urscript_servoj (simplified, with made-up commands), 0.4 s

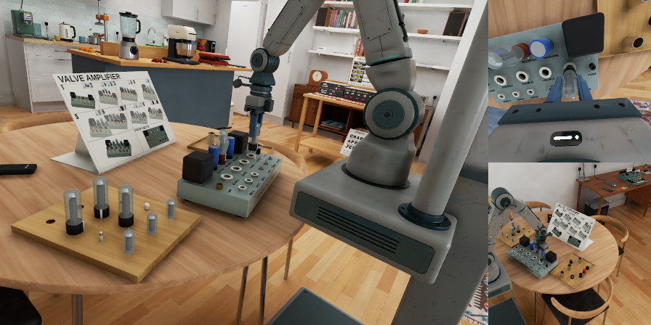R joints -1 21 -1 127 1 33 -15, 449 0 879, -1 0 -100, 24 -97 0, 28. Torso joints 484. Base. Camera -99 772 1128, 56 -75 -35, -77 -63 13
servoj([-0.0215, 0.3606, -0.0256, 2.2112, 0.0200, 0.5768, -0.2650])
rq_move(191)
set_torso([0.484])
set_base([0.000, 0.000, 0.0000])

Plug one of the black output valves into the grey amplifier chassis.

servoj([-0.0198, 0.3842, -0.0246, 2.2139, 0.0212, 0.5507, -0.2666])
rq_move(255)
set_base([0.000, 0.000, 0.0002])
